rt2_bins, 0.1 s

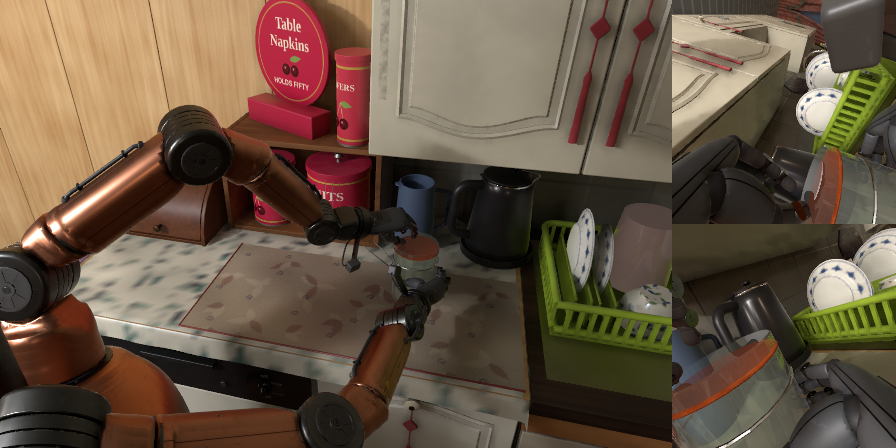R 733 90 72, 31 92 -25, 95 -32 0, 80, tips -4 -11 99, 18 82 104, 3 82 104, -12 81 102. L 708 111 163, 64 14 -75, -73 39 -56, 5, tips 12 -27 105, 13 -52 105, 5 -37 62, -8 -34 56. Camera 133 -594 741, 42 74 -52, 87 -50 -1

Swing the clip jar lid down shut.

0 128 128 128 128 128 128 48 128 128 128 128 128 128 128 128 128 128 128 128 127 128 128 127 128 128 232 128 128 128 128 128 128 128 128 128 128 128 128
